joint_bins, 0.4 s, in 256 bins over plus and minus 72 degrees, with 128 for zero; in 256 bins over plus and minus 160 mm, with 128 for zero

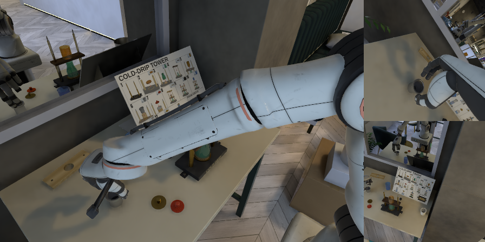R joints -26 19 109 -58 30 46, 644 210 80, 4 -22 -97, 98 17 0, 64, tips 21 24 176, 34 109 178, 9 109 178, -14 57 93, -30 56 84. Torso joints 396. Base. Camera 221 393 689, 49 -60 -64, -76 -65 2

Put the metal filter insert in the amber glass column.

128 131 129 121 125 138 105 128 132 128 128 123 128 128 124 128 128 128 128 128 128 128 128 128 128 128
